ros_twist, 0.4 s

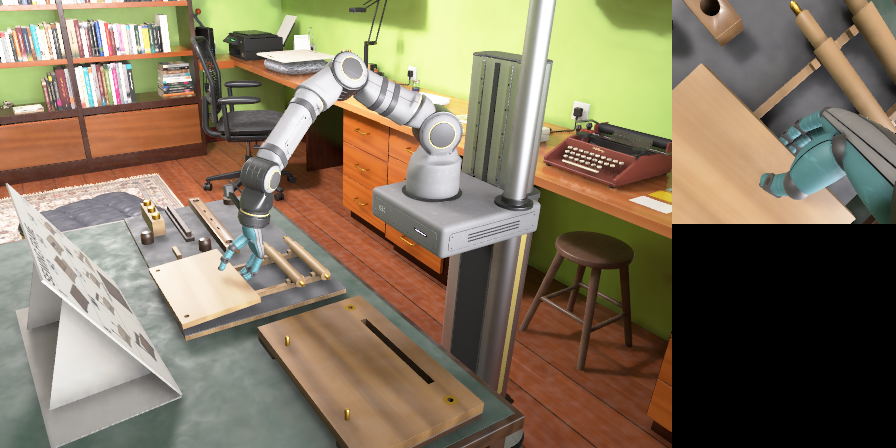R 603 24 47, 77 2 -64, -64 -2 -77, 30, tips 12 19 104, 18 63 106, 3 60 106. Base. Camera 900 1014 620, -44 -79 -42, -87 49 0

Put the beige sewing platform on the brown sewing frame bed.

twist: {linear: {x: -0.002, y: -0.001, z: 0.010}, angular: {x: 0.01, y: -0.22, z: 0.00}}
gripper: {position: 0.025}
thumb: {thumb_x: 0.000, thumb_y: 0.008, thumb_z: 0.000}
index: {index_x: 0.000, index_y: 0.000, index_z: 0.000}
middle: {middle_x: 0.000, middle_y: 0.008, middle_z: 0.000}
cmd_vel: {linear: {x: 0.000, y: 0.000}, angular: {z: 0.000}}
